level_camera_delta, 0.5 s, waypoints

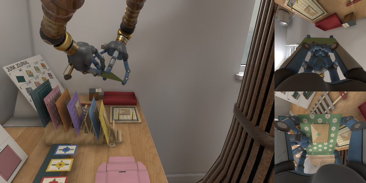R -141 216 935, -32 83 -45, 92 38 6, 174, tips 0 -99 180, 95 0 179, 1 95 179, -95 -1 179. L -170 188 895, 47 58 67, -80 60 5, 0, tips 0 10 178, 11 1 177, 0 -10 178, -11 0 178. Base. Camera 434, 2 30 95, 100 -6 0

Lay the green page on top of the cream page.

R500500500500500500484t500502500i494497501m497492501r507501501 L500500500500500500507t500504500i504500500m500496500r496500500 B500500500
